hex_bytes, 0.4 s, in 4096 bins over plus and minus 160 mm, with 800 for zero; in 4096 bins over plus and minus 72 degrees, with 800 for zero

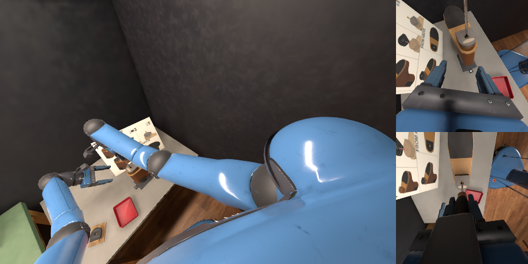R -414 619 360, 0 100 1, 88 0 -48, 30. L -513 734 309, 57 69 44, 42 22 -88, 70. Base. Camera 986, 0 76 65, 100 0 0

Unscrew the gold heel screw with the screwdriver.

7E68067FB80780A25FFFF800800800800800800415800800800
